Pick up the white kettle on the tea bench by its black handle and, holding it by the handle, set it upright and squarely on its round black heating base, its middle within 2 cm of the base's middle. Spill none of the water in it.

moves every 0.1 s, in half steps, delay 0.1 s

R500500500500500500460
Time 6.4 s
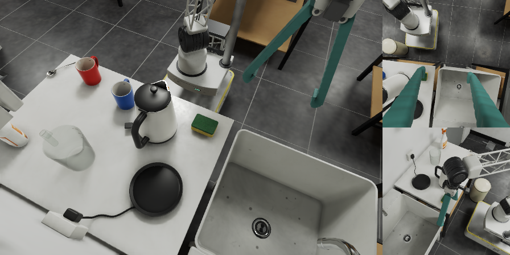C560 R577633358500600500591500458190e531540478

R498500501500502500460
R496498500499504498460
R484492498498508494460
R471486497495516489460
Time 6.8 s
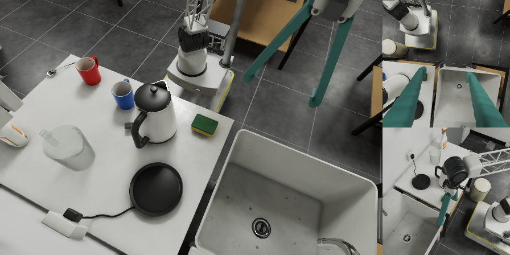C560 R577632358501600500590499456176e531540478

R449478494494522487460
R431470491495526485460
R413468490495528483460
R402468490495528485460
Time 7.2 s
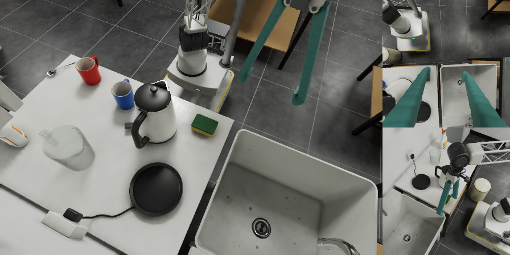C560 R565628357511599496581489442141e525538485

R400466491495526485460
R401472488496524486460
R400474491499524487460
R403478492499524487460
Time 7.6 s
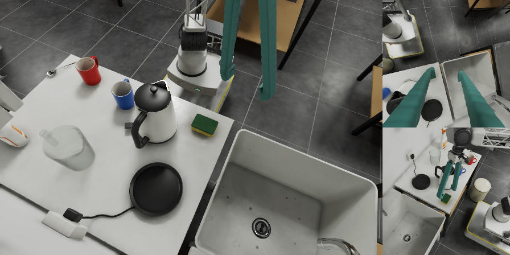C560 R544621355523597490566477429106e517536492

R402480490499524487460
R403480492502524488460
R404484489502524488460
R404486489503524486464
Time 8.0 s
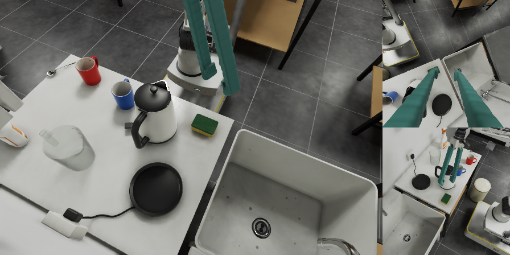C560 R524617353533593485550470419070e512536494

R401486493503524486500
R397492488504522485500
R395490489504522485500
R390494489505524482500
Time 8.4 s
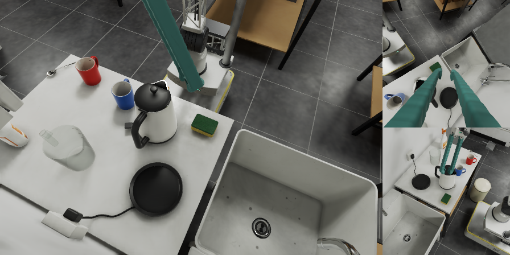C560 R503614351542589481531466411038e506537491

R391496490505524482500
R389502489507524482500
R388504488507524482500
R385510486508524479500
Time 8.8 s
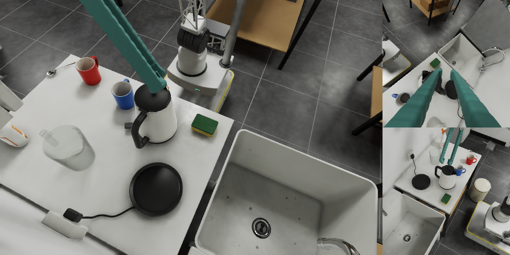C560 R480613349551583476510467406038e495539484

R390514487508522479500
R391522484508522479500
R395532484510520478500
R400546485510520478500
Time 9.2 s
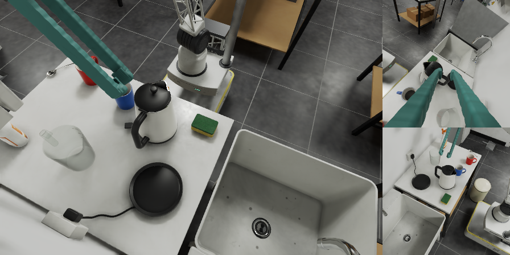C560 R457617346560575472490472405038e479544475

R410562482510520478500
R431572482512520477500
R457584481512520477500
R483578486512518477500
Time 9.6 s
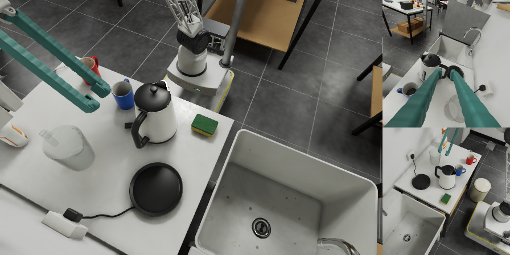C560 R440630343568566468472483405038e462551466

R499560492511516480500
R506542493508512483500
R507520497505508491500
R501510497505504496500
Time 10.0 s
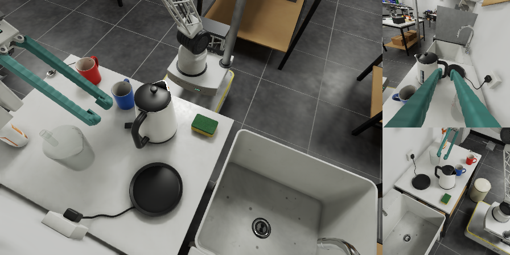C560 R439642341574557465461494408038e454555462

R502502499
hold
hold
hold
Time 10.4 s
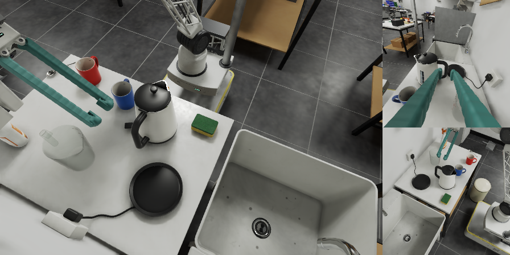C560 R439643340574557465460496408038e454556462

R503502501
R506506499
R517514495
R528524490
R544536481
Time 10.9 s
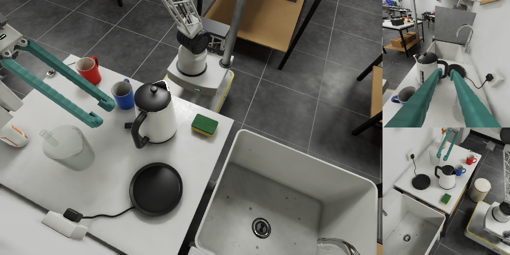C560 R441644340574557465460496408038e455555462

R558546473
R569552468
R575556467
R577558467
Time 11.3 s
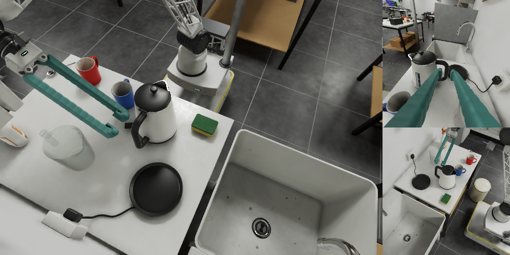C560 R452653335575557465460496408038e459555459

R576558465
R571554467503504501500
R563550470508508499500
R551538478517514493500
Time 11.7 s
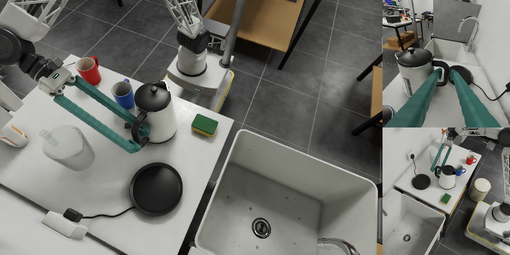C560 R468665327575557465460497408038e464554455

R536528482524520490470
R522514490528522488500
R509506496528522488500
R502502499524518490500
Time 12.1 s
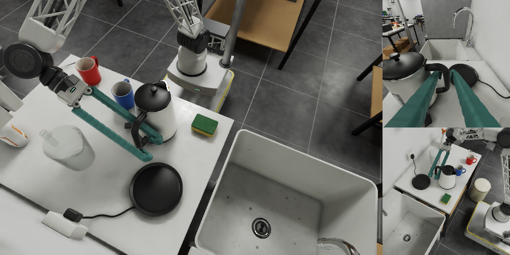C560 R476672324574557465449514415038e467554453

R502500499518514492500
hold
R500500500504502498500
hold
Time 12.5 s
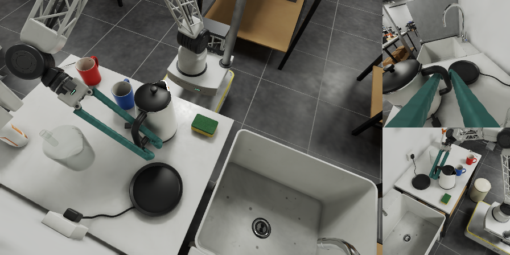C560 R477672323574557465442528423015e467554453

hold
hold
hold
R501488502504502498500
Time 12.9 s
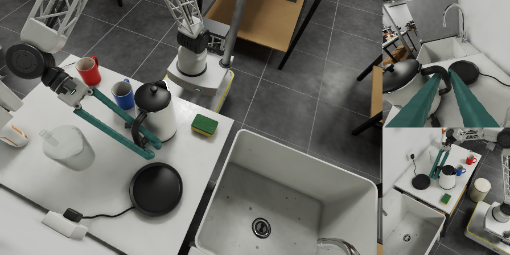C560 R476672323574558465442526423012e467554453

R501476502
R498452501507502497500
R496436495511504500500
R492432477513508499500
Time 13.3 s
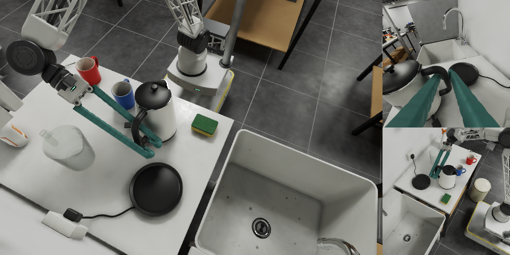C560 R477668323574555462442525423014e468553456

R484434459511514500500
R474456430511522500500
R469474413508530499500
R464494396508538499500
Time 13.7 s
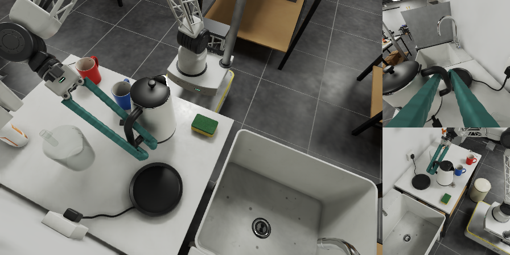C560 R473656315570556457435527429014e471551457

R463496394507542497500
R464494396508544499500
R463494400508544499500
R466500406510542498500
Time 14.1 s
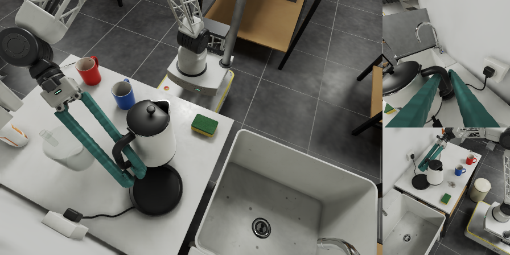C560 R466656293557555439419527448014e473551456

R468508411509540496500
R475512426509534496500
R481512445509528496500
R490508467508518494500
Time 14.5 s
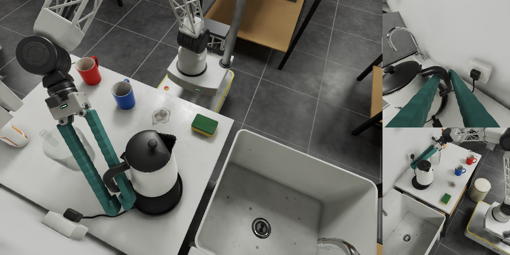C560 R459659274539555427408526471014e478551454

R495504485
R498500496
hold
hold
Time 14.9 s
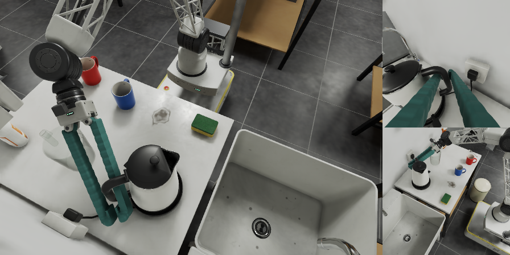C560 R457661269533556424406526478014e480551453

hold
R502494504508502494500
hold
hold
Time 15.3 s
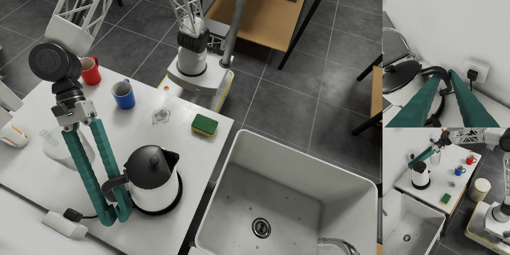C560 R457661269532556424406525479014e480551453

hold
R501498502
R501504502
R502514504505500491500
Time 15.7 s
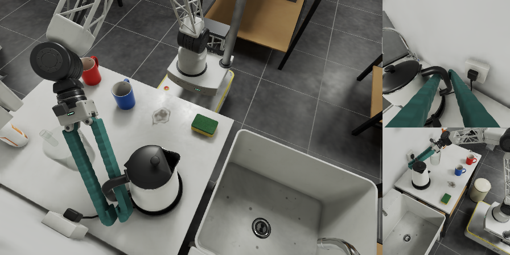C560 R457661269532556424406525479014e480551453

R502520506
R502520506
R503516503
R501508502510498493500
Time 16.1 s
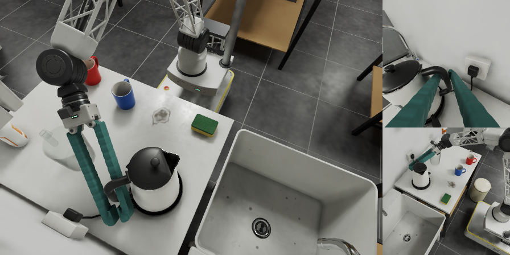C560 R458666269533555423406526479013e479551452

R503508501506498498500
R501502502
hold
hold
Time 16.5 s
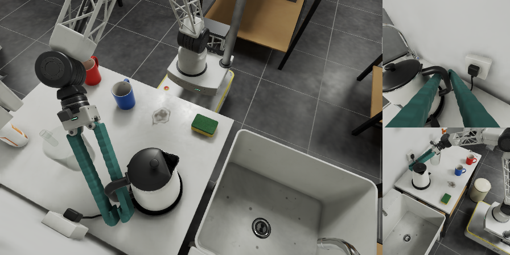C560 R458667270533556424406526478011e479552451

R501494502500500500500
hold
hold
hold
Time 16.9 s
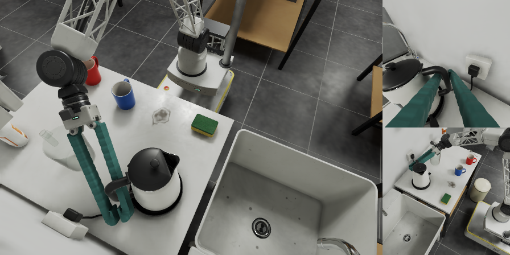C560 R458667270532556423406524478010e479552452

hold
R499494503500500500500
hold
hold
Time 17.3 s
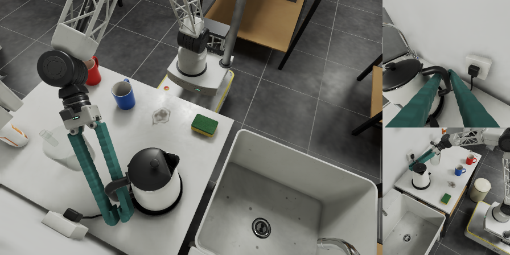C560 R458667270532555423405524478009e480551452

hold
hold
R502502499504500498529
hold
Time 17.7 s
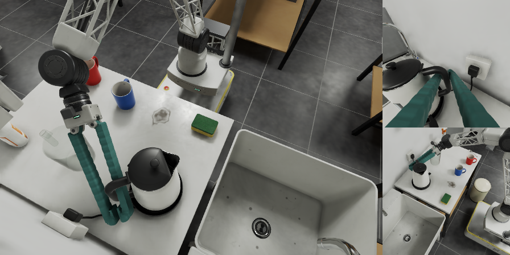C560 R458666270532555423405523478009e480551452

hold
R500502500
hold
hold
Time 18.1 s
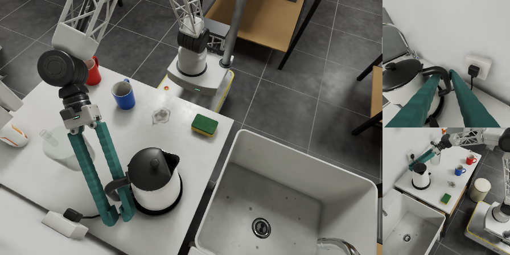C560 R458667270532555423405524478026e480551452

hold
hold
hold
R500502500503496501500
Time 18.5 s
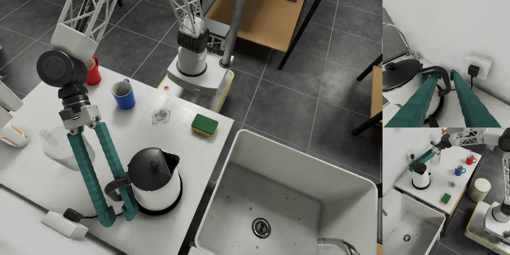C560 R458667270532555423406524478037e479551452

R500506500501490508500
R498504505495484518500
R497496512490482526500
R490480526487480530500
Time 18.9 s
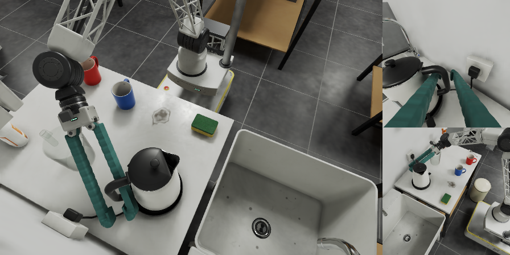C560 R458668270534557425406518471038e478552451

R483468542488480532500
R473454559492486521500
R469446570498492510500
R465442576
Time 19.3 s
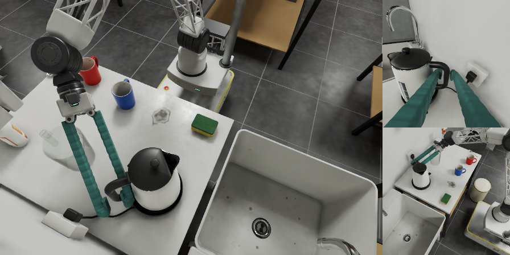C560 R454662278532557424409497459038e480549459

R466440578
R468436577
R468428573
R472422562
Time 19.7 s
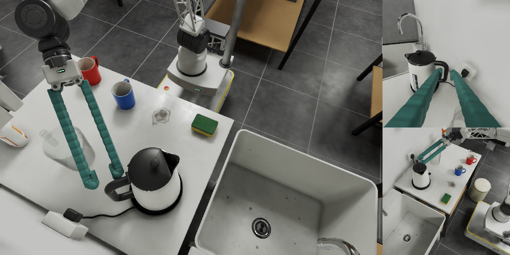C560 R447649294532557424409496458038e483544472

R479416548
R487432530
R494458516
R496484506500500500500
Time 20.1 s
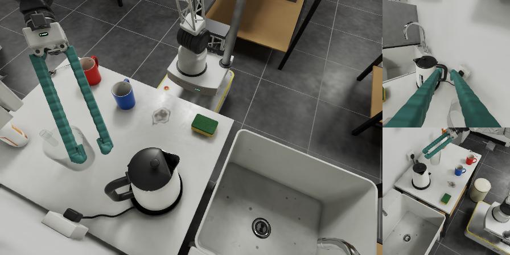C560 R443633305532557425409496458038e487541481

R499494503
hold
hold
hold
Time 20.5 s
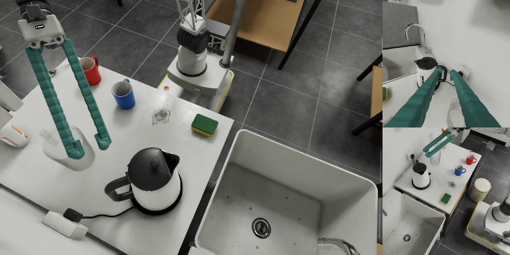C560 R442631306532557425409496458038e487540482

hold
hold
hold
hold
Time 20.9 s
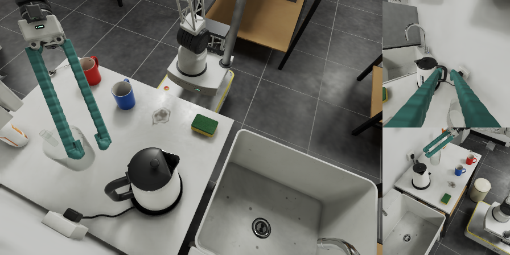C560 R442631306532557425409496458038e487541482

hold
hold
hold
hold
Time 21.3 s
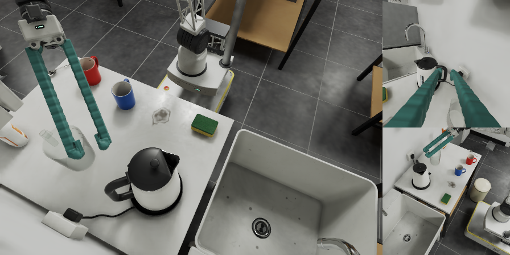C560 R442631306532557425409496458038e487541482

done
